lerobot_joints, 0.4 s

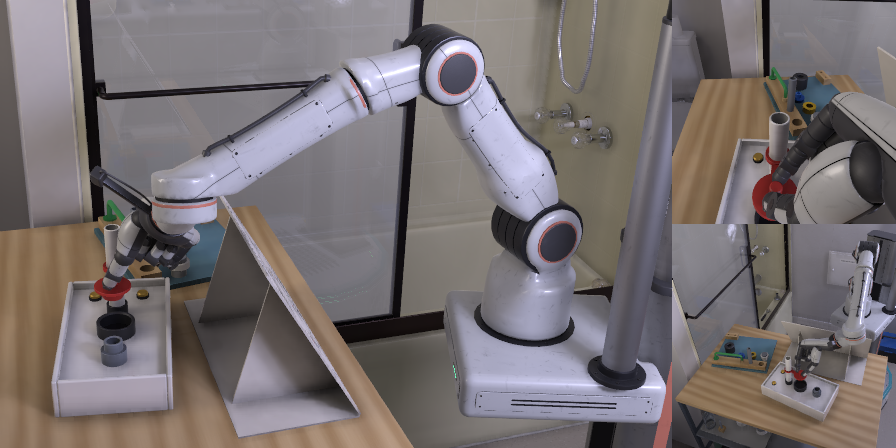R joints -24 29 88 -76 82 129, 738 86 160, 52 -7 -85, -10 -99 3, 4, tips 22 47 176, 23 79 178, 9 64 89, -15 61 79, -31 60 72. Torso joints 462. Base. Camera 402 1439 886, -1 -91 -42, -100 -1 4
{"j1.pos": -23.8, "j2.pos": 29.2, "j3.pos": 88.1, "j4.pos": -76.2, "j5.pos": 81.8, "j6.pos": 129.5, "grip.pos": 3, "thumb_x.pos": 22.1, "thumb_y.pos": 46.8, "thumb_z.pos": 176.3, "index_x.pos": 22.8, "index_y.pos": 78.9, "index_z.pos": 178.3, "middle_x.pos": 9.3, "middle_y.pos": 64.5, "middle_z.pos": 89.1, "ring_x.pos": -14.7, "ring_y.pos": 61.0, "ring_z.pos": 78.9, "little_x.pos": -31.3, "little_y.pos": 59.9, "little_z.pos": 71.8, "t1.pos": 462.2, "forward.pos": 0.0, "left.pos": 0.0, "turn_left.pos": 0.0}

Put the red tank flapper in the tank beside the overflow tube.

{"j1.pos": -23.9, "j2.pos": 32.6, "j3.pos": 90.8, "j4.pos": -76.6, "j5.pos": 77.2, "j6.pos": 136.6, "grip.pos": 0, "thumb_x.pos": 24.1, "thumb_y.pos": 63.0, "thumb_z.pos": 171.3, "index_x.pos": 25.8, "index_y.pos": 64.0, "index_z.pos": 173.4, "middle_x.pos": 9.3, "middle_y.pos": 63.6, "middle_z.pos": 89.0, "ring_x.pos": -14.3, "ring_y.pos": 60.9, "ring_z.pos": 79.2, "little_x.pos": -30.4, "little_y.pos": 59.4, "little_z.pos": 72.3, "t1.pos": 462.3, "forward.pos": 0.0, "left.pos": 0.1, "turn_left.pos": 0.0}
